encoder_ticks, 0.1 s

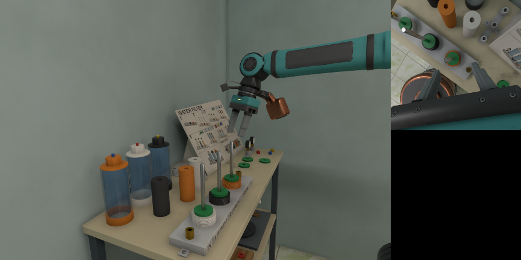R joints -5 -12 107 16 75 120, 562 101 216, 16 29 -95, 88 -48 0, 63. Camera 119 827 421, 64 -74 -23, -76 -65 -3
1996,1906,3270,2235,2900,3414,63

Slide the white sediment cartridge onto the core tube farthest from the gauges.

1933,1988,3168,2153,2961,3477,63
